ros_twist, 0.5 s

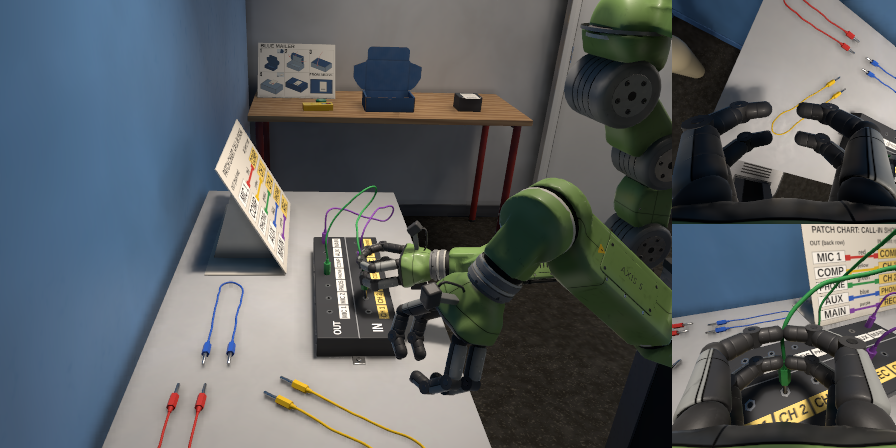R 483 -263 121, 92 -34 -19, -35 -94 0, 0, tips 18 -8 131, 18 6 131, -18 8 130, -18 -9 131. L 459 167 210, 49 -5 -87, 34 -91 25, 23, tips 18 20 130, 18 -20 130, -18 -20 131, -18 20 131. Base. Camera 605 718 678, -7 -90 -43, -100 6 3

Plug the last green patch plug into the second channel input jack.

right_twist: {linear: {x: -0.003, y: 0.001, z: -0.004}, angular: {x: 0.00, y: 0.00, z: 0.00}}
right_gripper: {position: 0.000}
right_thumb: {thumb_x: 0.000, thumb_y: 0.005, thumb_z: -0.003}
right_index: {index_x: 0.000, index_y: -0.009, index_z: -0.005}
right_middle: {middle_x: 0.000, middle_y: -0.006, middle_z: -0.004}
right_ring: {ring_x: 0.000, ring_y: 0.008, ring_z: -0.005}
left_twist: {linear: {x: 0.000, y: 0.000, z: 0.000}, angular: {x: 0.00, y: 0.00, z: 0.00}}
left_gripper: {position: 0.024}
left_thumb: {thumb_x: 0.000, thumb_y: 0.000, thumb_z: 0.000}
left_index: {index_x: 0.000, index_y: 0.000, index_z: 0.000}
left_middle: {middle_x: 0.000, middle_y: 0.000, middle_z: 0.000}
left_ring: {ring_x: 0.000, ring_y: 0.000, ring_z: 0.000}
cmd_vel: {linear: {x: 0.000, y: 0.000}, angular: {z: 0.000}}
